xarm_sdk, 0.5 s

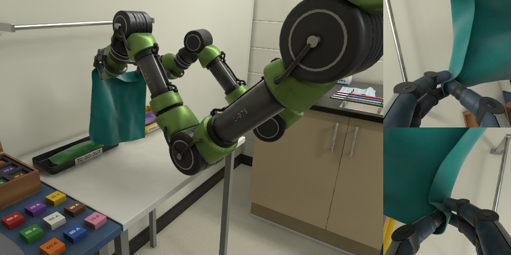R 756 -89 314, 91 36 -20, 9 31 95, 0, tips 0 -3 145, 12 4 147, -12 4 147. L 764 80 357, 91 -32 -28, -17 32 -93, 0, tips 0 4 145, 12 -4 146, -12 -1 147. Base. Camera -16 733 549, 52 -77 -37, -82 -57 2
right.set_servo_cartesian([755.7, -89.4, 314.5, 102.2, 14.2, 114.5])
right.set_gripper_position(0)
right.move_thumb(0.0, -3.2, 145.0)
right.move_index(11.5, 3.6, 147.2)
right.move_middle(-11.5, 3.5, 146.7)
left.set_servo_cartesian([763.7, 79.8, 357.4, -106.5, 13.3, -113.3])
left.set_gripper_position(0)
left.move_thumb(0.0, 3.9, 144.6)
left.move_index(11.5, -3.6, 146.0)
left.move_middle(-11.5, -0.9, 147.1)
base.move(0.0, 0.0, 0.0)

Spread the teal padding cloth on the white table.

right.set_servo_cartesian([771.8, -99.9, 337.5, 110.8, 19.6, 120.1])
right.move_thumb(0.0, 25.8, 125.0)
right.move_index(11.5, -22.5, 131.4)
right.move_middle(-11.5, -21.3, 131.7)
left.set_servo_cartesian([773.1, 82.5, 342.4, -110.9, 19.3, -120.9])
left.move_thumb(0.0, -25.0, 124.8)
left.move_index(11.5, 19.3, 132.6)
left.move_middle(-11.5, 23.6, 132.0)
